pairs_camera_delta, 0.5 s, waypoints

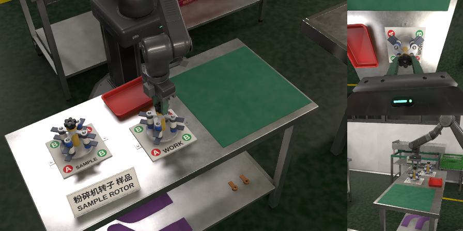R -41 -27 1334, 3 68 74, 60 58 -56, 34. Base. Camera 1802, -3 -68 -73

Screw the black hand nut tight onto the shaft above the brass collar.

position x=+0 y=+0 z=-1 rotation rx=-0.1 ry=+1.7 rz=+1.8 grip=+20 | base forward=+1 left=+0 turn_left=+0.0
